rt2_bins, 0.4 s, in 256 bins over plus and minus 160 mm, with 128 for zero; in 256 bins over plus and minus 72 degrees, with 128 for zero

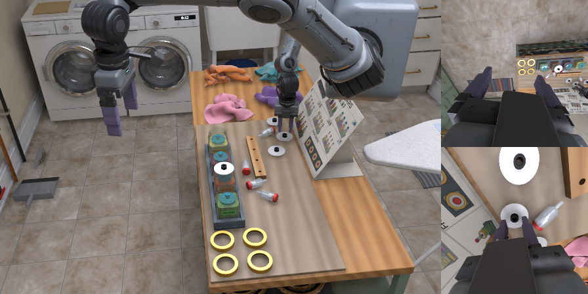R 194 -389 62, 0 0 -100, 100 1 0, 32. L 527 419 606, 0 0 -100, 0 -100 0, 94. Base. Camera 173 1188 1121, 15 -79 -59, -99 -16 -3

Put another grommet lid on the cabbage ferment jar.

0 128 129 110 128 128 128 167 128 128 128 128 128 128 0 128 128 128
